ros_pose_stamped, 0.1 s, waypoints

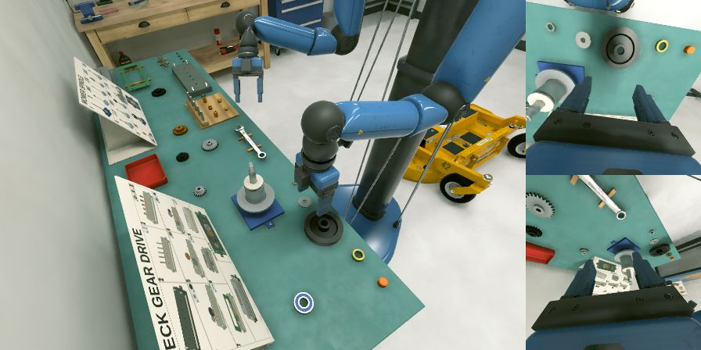R 415 -242 214, 33 47 -82, -82 57 0, 64. L 464 171 167, 0 1 -100, 6 100 1, 72. Base. Camera 722 446 673, -29 -60 -75, -86 50 -7
right_pose: {position: {x: 0.4154, y: -0.2416, z: 0.2137}, orientation: {x: -0.442, y: 0.846, z: 0.138, w: 0.265}}
right_gripper: {position: 0.0640}
left_pose: {position: {x: 0.4637, y: 0.1709, z: 0.1673}, orientation: {x: 0.031, y: 1.000, z: 0.003, w: 0.002}}
left_gripper: {position: 0.0720}
base: {forward: 0.0000, left: 0.0000, turn_left: 0.000}

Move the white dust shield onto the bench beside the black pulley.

right_pose: {position: {x: 0.4145, y: -0.2417, z: 0.2139}, orientation: {x: -0.438, y: 0.849, z: 0.137, w: 0.264}}
left_pose: {position: {x: 0.5116, y: 0.0739, z: 0.2073}, orientation: {x: 0.132, y: 0.991, z: -0.001, w: 0.001}}
base: {forward: 0.0000, left: -0.0001, turn_left: 0.000}
